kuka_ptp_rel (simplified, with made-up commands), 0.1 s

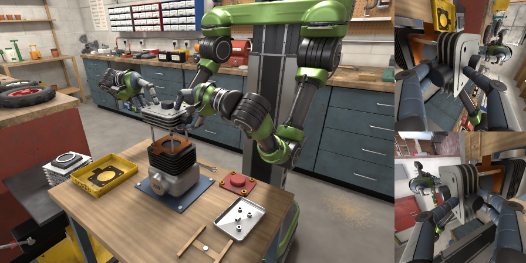R joints 20 32 105 112 -95 139, 548 -161 305, 1 87 -49, 1 -49 -87, 34, tips 0 -12 145, 12 39 147, -12 39 147. L joints -5 28 111 95 -78 137, 547 -50 303, 1 -88 -47, -2 -47 88, 36, tips 0 12 144, 12 -41 146, -12 -40 146. Torso joints 444. Base. Camera 1027 395 549, -70 -56 -44, -61 79 -4

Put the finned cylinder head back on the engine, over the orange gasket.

R: PTP_REL {A1 -0.02, A2 -0.08, A3 -0.11, A4 -0.03, A5 -0.06, A6 -0.18}
R: GRIP(19.0)
L: PTP_REL {A1 0.01, A2 -0.13, A3 -0.04, A4 0.04, A5 -0.02, A6 -0.17}
L: GRIP(20.9)
